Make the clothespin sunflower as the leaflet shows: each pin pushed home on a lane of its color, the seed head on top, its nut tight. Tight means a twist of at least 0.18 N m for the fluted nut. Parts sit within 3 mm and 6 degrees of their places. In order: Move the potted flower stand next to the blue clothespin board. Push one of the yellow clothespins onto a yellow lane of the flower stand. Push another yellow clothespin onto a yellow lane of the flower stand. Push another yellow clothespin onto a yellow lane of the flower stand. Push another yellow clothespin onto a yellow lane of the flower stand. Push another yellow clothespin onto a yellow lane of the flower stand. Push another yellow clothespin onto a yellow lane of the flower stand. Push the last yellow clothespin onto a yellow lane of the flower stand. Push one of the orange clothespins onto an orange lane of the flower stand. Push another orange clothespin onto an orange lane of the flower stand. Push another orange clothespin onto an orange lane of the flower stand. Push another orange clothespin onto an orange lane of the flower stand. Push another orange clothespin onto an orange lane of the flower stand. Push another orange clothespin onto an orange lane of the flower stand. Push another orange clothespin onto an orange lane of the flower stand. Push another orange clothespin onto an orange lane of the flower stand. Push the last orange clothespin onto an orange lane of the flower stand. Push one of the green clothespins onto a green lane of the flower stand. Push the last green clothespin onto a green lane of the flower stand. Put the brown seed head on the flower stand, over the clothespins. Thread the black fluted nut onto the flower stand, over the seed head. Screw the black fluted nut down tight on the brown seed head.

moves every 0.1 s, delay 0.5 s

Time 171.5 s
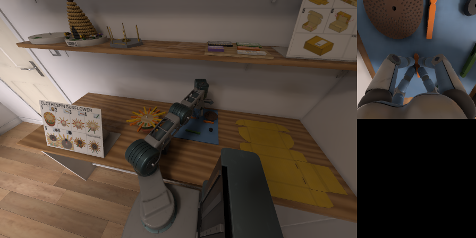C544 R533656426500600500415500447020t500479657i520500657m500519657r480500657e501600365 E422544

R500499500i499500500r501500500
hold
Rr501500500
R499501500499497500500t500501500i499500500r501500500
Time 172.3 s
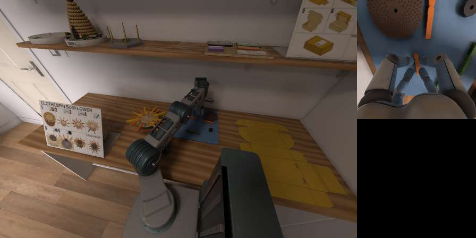C544 R533654426500600500415500447023t500479657i522500657m500521657r478500657e501598365 E422544

R501509500
R500506500
hold
hold
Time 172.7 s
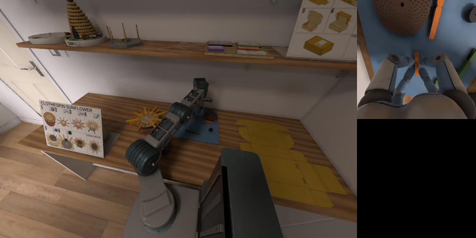C544 R532655426501600500424500436022t500480657i521500657m500521657r479500657e501600365 E422544

hold
hold
hold
hold
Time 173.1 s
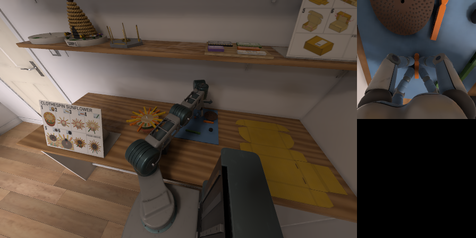C544 R532658426501600499424500435022t500480657i521500657m500521657r479500657e501603366 E422544

R499500500
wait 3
Rt500505500i496500500m500496500r505500500
hold
Rt500505500i496500500m500496500r505500500
Rt500505500i496500500m500496500r505500500
Rt500505500i496500500m500496500r505500500
Rt500505500i496500500m500496500r505500500
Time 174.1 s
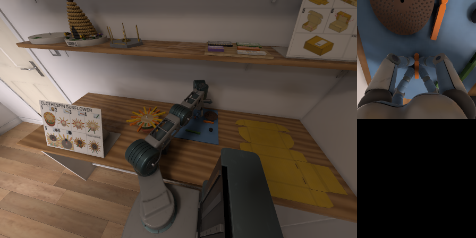C544 R532658426501600499424500435022t500480657i521500657m500521657r479500657e501603366 E422544

Rt500505500i496500500m500495500r505500500
Rt500506500i496500500m500500499r506500500
Ri495500500m500500499r502500499
Ri494500500m500500499
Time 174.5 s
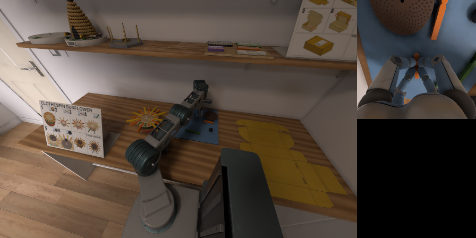C544 R532658426501600499424500435012t500485657i517500657m500516657r485500657e501603366 E422544

Rt500505498i493500499
Rt500506497i495500497m500497499r506500497
Rt500510494i489500493m500490495r513500494
Rt500515492i482500489m500484492r520500490
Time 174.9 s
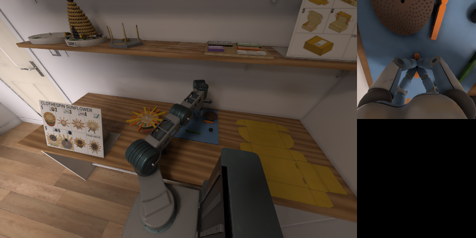C544 R532658426501600500424500435006t500489659i513500658m500515658r488500659e501602366 E422544

Rt500516491i479500488m500481490r522500488
Ri480500488
hold
hold
R498490499
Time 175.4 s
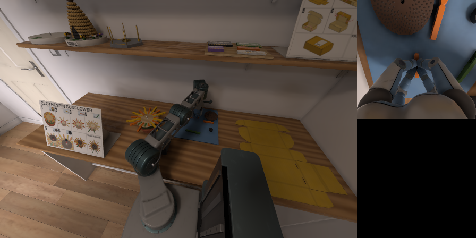C544 R532658426501600500424500435006t500490659i512500659m500515657r488500658e501602366 E422544

R494479498
R476472493500497500500
R457474487500494500500
R442477484500492500500
R437481481499492501500
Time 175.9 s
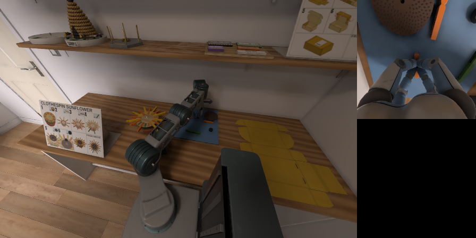C544 R532657425500600499424500435006t500490659i512500658m500515658r488500659e501600365 E422544

R435483480499491501500
R434483481499491501500
R438485482499492501500
R446490484499493501500
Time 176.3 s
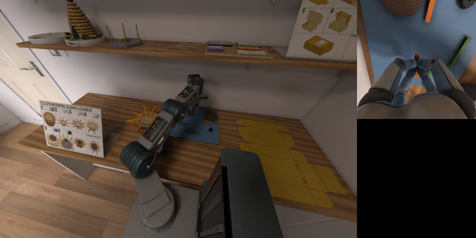C544 R519647422501600500428500431006t500490659i512500658m500515658r488500659e494592362 E422544

R462500488
R478508493
R491508497
hold
